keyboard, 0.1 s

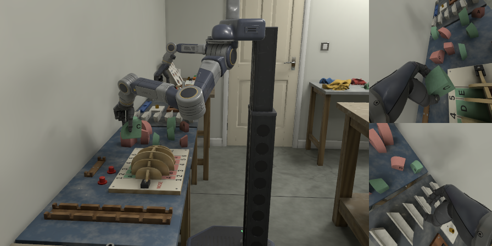R -128 351 2044, 25 97 6, -93 26 -25, 27, tips 15 26 125, 23 68 126, 7 68 126, -10 40 66, -21 39 60. L -249 418 1405, -1 100 0, 40 0 -92, 48, tips 15 -13 125, 24 -76 126, 6 -76 125, -10 -42 56, -22 -42 50. Base. Camera 553, 0 27 96, 100 1 0

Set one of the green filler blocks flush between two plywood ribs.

R> x1 L> d5 f1 s25 e6 x15
